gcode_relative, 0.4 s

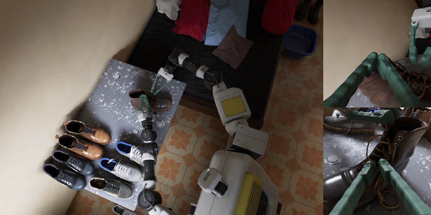R 709 -468 119, 25 92 -31, 93 -14 34, 8. L 740 -382 191, 53 -85 4, -59 -40 -71, 0. Camera 352 135 1540, 17 -34 -93, -93 -38 -4

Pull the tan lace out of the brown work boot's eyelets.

T1 G91 G1 X13.5 Y-6.2 Z-10.2 A4.5 B14.2 C0.2 S8.9
T2 G91 G1 X0.1 Y0.1 Z0.0 A0.0 B0.0 C0.0 S0.4
